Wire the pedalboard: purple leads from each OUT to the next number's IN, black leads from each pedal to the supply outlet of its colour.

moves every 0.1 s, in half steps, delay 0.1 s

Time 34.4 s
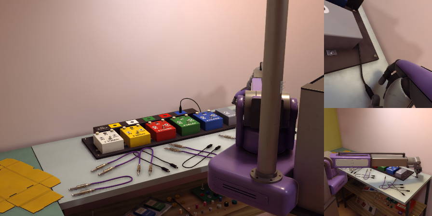C520 R600696778517598508423508564009t518528604i518568605m507536586r491531579l482532570e610640735

R498496500482536503500
R500496500484536503500
R500496500484538503500
R500496500486538502500
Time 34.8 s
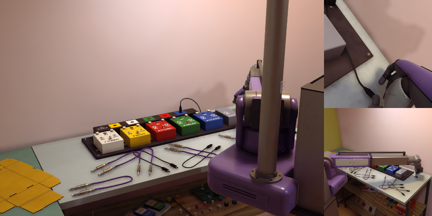C520 R600696778515599493439515578009t518528604i518568605m507536586r491531579l482532570e608639737

R500496500488540502500
R500496500490540502500
R500496500490540502500
R500496500490540502500
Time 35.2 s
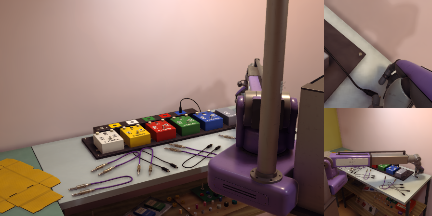C520 R600695778508598480465522591009t518528604i518568605m507536586r491531579l482532570e604637739

R500498500492540501500
R500498500494540499500
R502498498494540499500
R502496498496540499500
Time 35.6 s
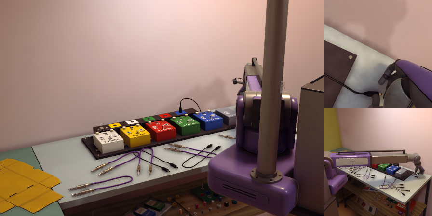C520 R599695778501596473491527596009t518528604i518568605m507536586r491531579l482532570e601637740

R500496498496540501500
R500496498498540500500
R500498498500540498500
R501496496500540498500
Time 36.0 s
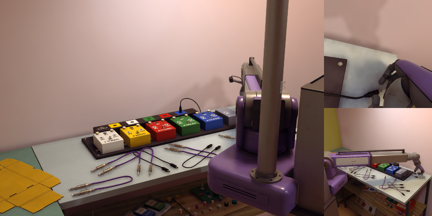C520 R600695778493596471518529594009t518528604i518568605m507536586r491531579l482532570e598636740

R501496496502540498500
R501496496504540497500
R499498496504540497500
R499498496506540497500
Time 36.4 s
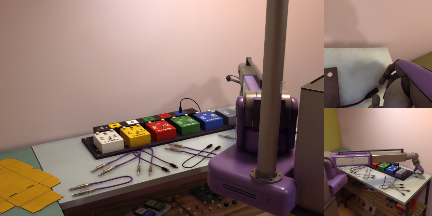C520 R600695777488596475541528587009t518528604i518568605m507536586r491531579l482532570e595636739

R499496496506540497500
R499496496508540499500
R499496496510540498500
R499496494511540496500
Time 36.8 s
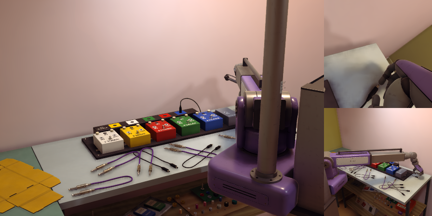C520 R600695777482597485567524571009t518528604i518568605m507536586r491531579l482532570e590637737

R499496494511540496500
R499496494511538496500
R499496496513538496500
R499496494515538495500
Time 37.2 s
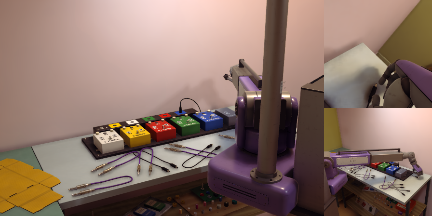C520 R599694777482598497584517551009t518528604i518568605m507536586r491531579l482532570e585638735

R499498494518538497500
R497498494518536497500
R497498494518536497500
R499498494515528495500
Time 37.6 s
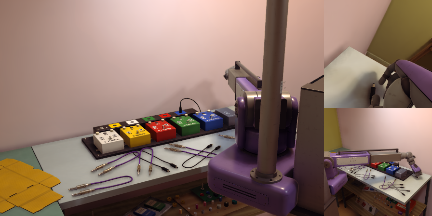C520 R599694777485598512594510532009t518528604i518568605m507536586r491531579l482532570e581639733

R499498496
R500498498502504500500
hold
hold
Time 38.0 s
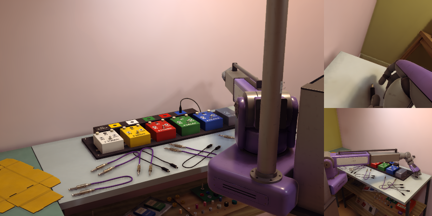C520 R599694776489597520598507520009t518528604i518568605m507536586r491531579l482532570e579640732

R499498496510514498500
R497498494518526497500
R497498494524532496500
R497498494524534496500
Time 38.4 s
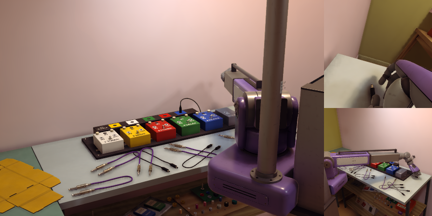C520 R599694776492596526599505512009t518528604i518568605m507536586r491531579l482532570e577642731

R497498494524532496500
R497498494524530496500
R497498494522526496500
R499498496518522497500
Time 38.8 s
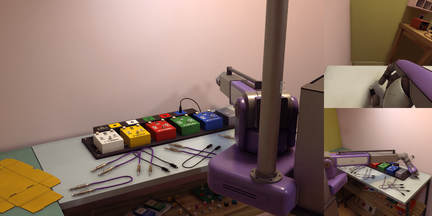C520 R599694776502590543600503491009t518528604i518568605m507536586r491531579l482532570e571645729

hold
R500498498
hold
hold
R495492485
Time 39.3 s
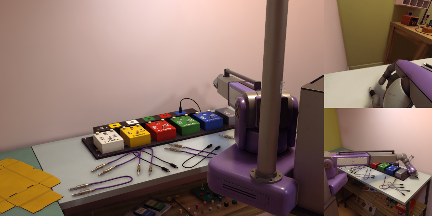C520 R599694776507587549598502481009t518528604i518568605m507536586r491531579l482532570e569647729

R492484469
R489476451
R490474445
R491476449
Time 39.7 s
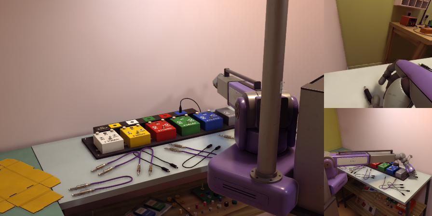C520 R598691771507587549598502481009t518528604i518568605m507536586r491531579l482532570e568645723

R493480459
R496488476
R498494490
hold
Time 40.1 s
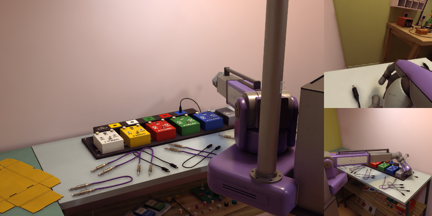C520 R596687763507587549598502481009t518528604i518568605m507536586r491531579l482532570e567641715

hold
R488476500500508500500
R476454500500516500500
R467442500500518502500
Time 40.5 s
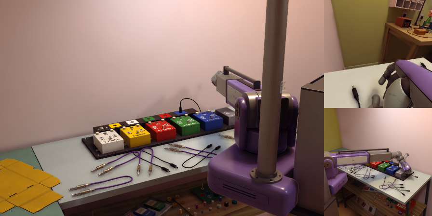C520 R594683763510587549597502476009t518528604i518568605m507536586r491531579l482532570e564637717

R468446502500518502500
R480462502
hold
hold
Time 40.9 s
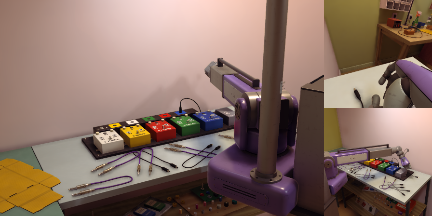C520 R590676763513587548595503468009t518528604i518568605m507536586r491531579l482532570e559631720

R500498498
hold
B498496500
B493486500
B487473500
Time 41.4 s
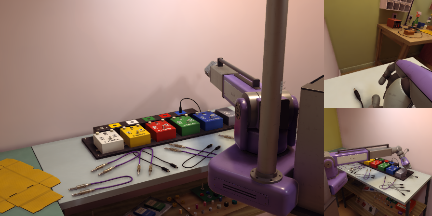C520 R591676763513587548595503469009t518528604i518568605m507536586r491531579l482532570e560631720

B483463500
B481460500
B483464500
B488475500
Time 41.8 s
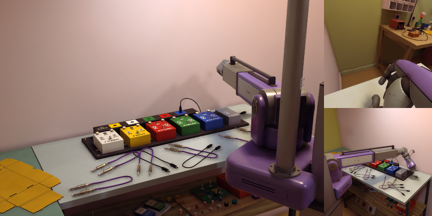C520 R607676771513587548595503469009t518528604i518568605m507536586r491531579l482532570e574631726

B495489500
hold
hold
hold
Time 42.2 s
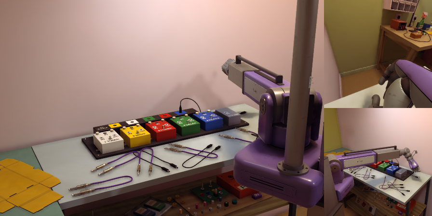C520 R611676772513587548595503469009t518528604i518568605m507536586r491531579l482532570e580631729

hold
hold
hold
R483504497500506500500
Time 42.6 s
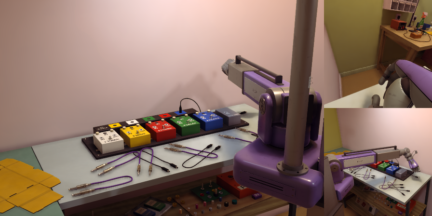C520 R611676773513587548595503469009t518528604i518568605m507536586r491531579l482532570e581631730

R463510498498512500500
R447524499496520501500
R441536498496526501500
R447554497496528501500
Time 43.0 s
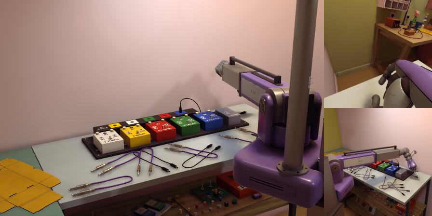C520 R602680772518588544590503457009t518528604i518568605m507536586r491531579l482532570e571635735

R459564497494526501500
R473558499496522501500
R482546499496518501500
R490524500
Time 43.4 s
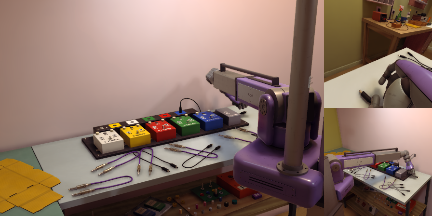C520 R596692772525589539582501443009t518528604i518568605m507536586r491531579l482532570e564645742

hold
R500500498
hold
hold
R510512510
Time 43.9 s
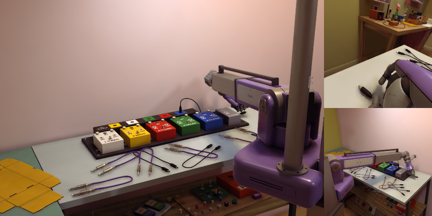C520 R595694772525589538581501442009t518528604i518568605m507536586r491531579l482532570e564646742

R518526521500500502500
R518534521
R513532514
R507528507
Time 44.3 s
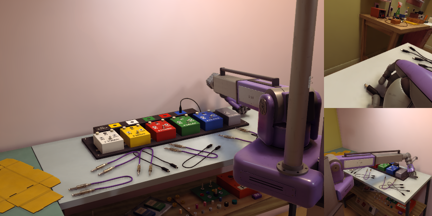C520 R598699776525589538581502442009t518528604i518568605m507536586r491531579l482532570e566650746

R505524503
R502516500
hold
hold
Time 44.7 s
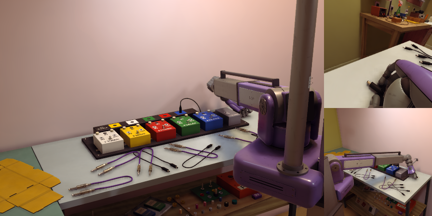C520 R599703776525589538581502442009t518528604i518566604m507536586r491531579l482532570e567654747

Rt500503500i500499501
Rt500505500i500497501
hold
Ri500497501
Rt499502501i500497501
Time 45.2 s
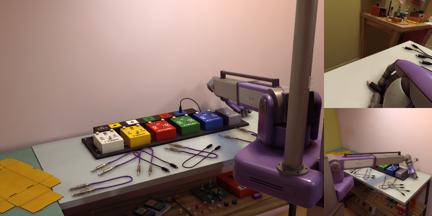C520 R599703776525589538581502442003t518532603i519563603m507536586r491531579l482532570e567654747

Rt499502501i500497501
Rt499502501i500497501
Rt499503500i500496500
Rt499504500i500498500
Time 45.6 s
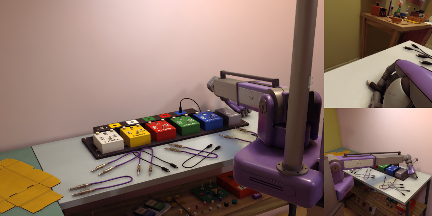C520 R599703776525589538581502442000t518534604i519559604m507536586r491531579l482532570e567654747

Rt499501499r500500499
Rt500502498i501497498m500499496r500499496l501499497
Rm500498496l502499496
Rt500504499i501496499m500498496r500499496
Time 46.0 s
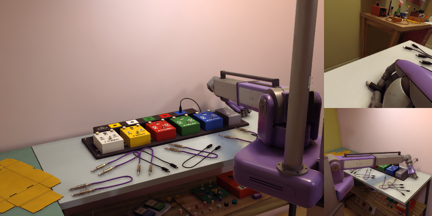C520 R599703776525589538581502442000t518535603i519558603m507536584r491531577l482532569e567654747

Rm500498496r500499496l502499496
Rm500498496r500499496l501499496
Rm500499496r500499496
Rm500499496r500499496l501500497
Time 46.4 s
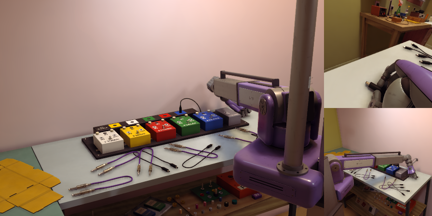C520 R599703776525589538581502442000t519536603i520558604m507533578r491529572l483530562e567654747

Rt499504498i500495497m500499496r500499496
R500496500t500509495i502490494m500500497r500499496l500501499
R500490500t501515491i503485490m500500497r500500496l500501499
R500482498i503484489m500500497r500500496l500500498
R499476496t502513493i500487492m500500496r500500496l500500497
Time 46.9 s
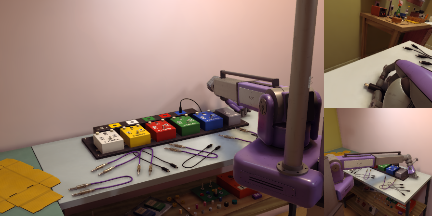C520 R599701776525589538581502442000t517537603i520557603m507533574r492529568l483531560e567653747

R499468496500498498500t502508496i501493497m500500496r500500496
R497462494497496496500r500500496
R490462492494490491500
R486464488490484488500l501500500
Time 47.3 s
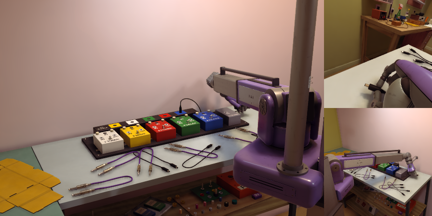C520 R598695776526589537583499445000t517537604i520557604m507533570r492529565l483531557e565648745

R483472487487480484500
R481476485487478482500
R481480485484478480500
R481480485484478480500
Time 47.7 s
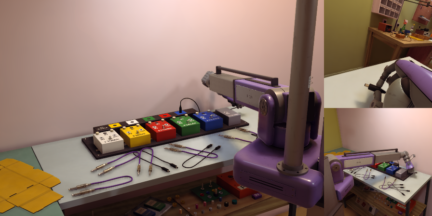C520 R595690773531589532589484458000t517537604i521557604m507533570r492529564l483531556e559647741

R481482485484478480500
R481482485486478480500t503508494
R481482487487478482500
R479482487485478482500
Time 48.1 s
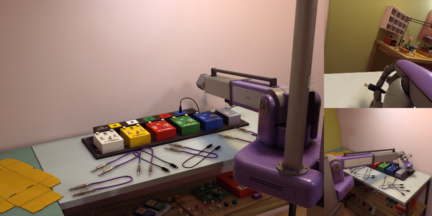C520 R591687770539588528591468475000t518537604i521557604m507533570r492529564l483531556e553648736

R480482489485478482500
R480482489486478480500
R480484489486478480500
R480484489485478482500
